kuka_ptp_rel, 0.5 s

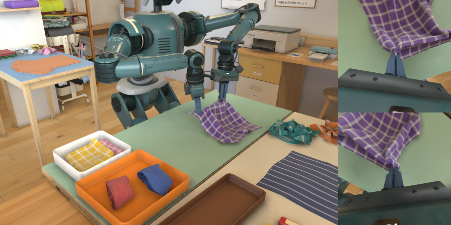R joints 82 51 -84 116 -93 84 20, 413 -169 101, 4 14 -99, 70 -71 -7, 2. L joints 107 18 -113 105 100 -62 51, 410 2 103, 6 -13 -99, -52 -85 8, 2. Torso joints 293. Base. Camera 1028 -982 565, -62 66 -42, 73 69 -1

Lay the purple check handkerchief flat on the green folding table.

R: PTP_REL {A1 -3.79, A2 3.24, A3 -2.19, A4 7.95, A5 -5.05, A6 -3.02, A7 4.91}
R: GRIP(3.0)
L: PTP_REL {A1 -0.64, A2 -1.07, A3 -3.33, A4 7.05, A5 -5.49, A6 4.00, A7 8.93}
L: GRIP(4.6)
